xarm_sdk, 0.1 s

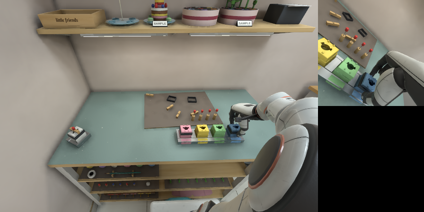R 466 -266 71, -1 -14 -99, 100 -1 -1, 36, tips 21 26 176, 21 103 178, 9 64 89, -14 61 80, -32 59 72. Base. Camera 25 153 621, 75 -3 -66, -3 -100 0
arm.set_servo_cartesian([465.6, -266.5, 71.1, -179.5, 7.8, 89.5])
arm.set_gripper_position(226)
arm.move_thumb(20.8, 26.0, 176.4)
arm.move_index(21.2, 103.4, 177.7)
arm.move_middle(9.3, 63.5, 89.3)
arm.move_ring(-14.4, 60.6, 79.8)
arm.move_little(-31.5, 59.4, 72.4)
base.move(0.0, 0.0, 0.0)

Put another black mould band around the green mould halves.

arm.set_servo_cartesian([465.7, -266.4, 71.4, -179.5, 7.8, 89.5])
arm.set_gripper_position(224)
arm.move_thumb(20.9, 26.4, 176.4)
arm.move_index(21.2, 105.7, 177.7)
arm.move_middle(9.3, 60.5, 99.3)
arm.move_ring(-14.4, 57.6, 88.8)
arm.move_little(-29.5, 55.4, 78.4)
base.move(-0.3, 0.1, 0.0)
